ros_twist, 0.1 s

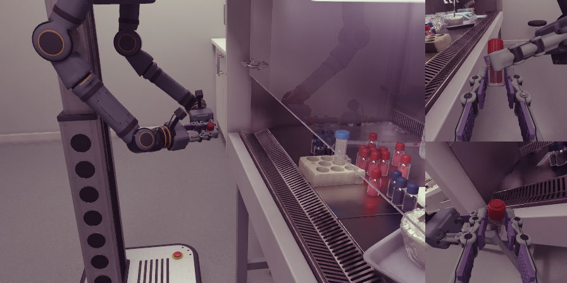R 267 -79 867, 86 50 -9, 40 -79 -47, 25. L 272 -55 848, 12 -99 -12, -99 -11 -5, 24. Camera 162 -1139 1249, 10 92 -37, 99 -12 -2

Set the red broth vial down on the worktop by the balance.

right_twist: {linear: {x: 0.000, y: 0.000, z: 0.000}, angular: {x: 0.00, y: 0.00, z: 0.00}}
right_gripper: {position: 0.011}
left_twist: {linear: {x: 0.000, y: 0.000, z: 0.000}, angular: {x: 0.00, y: 0.00, z: 0.00}}
left_gripper: {position: 0.014}
